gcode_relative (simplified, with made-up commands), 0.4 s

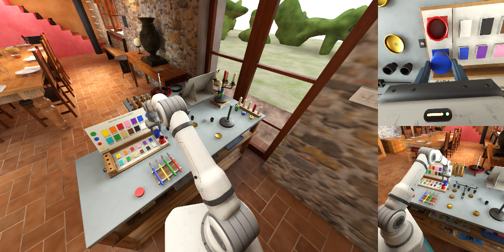R 687 278 77, 1 -1 -100, -49 87 -1, 46. Base. Camera 6 138 744, 72 -11 -68, -15 -99 0

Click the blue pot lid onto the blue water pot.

G91 G1 X0.5 Y0.0 Z3.3 A0.0 B0.0 C0.0 S36.5
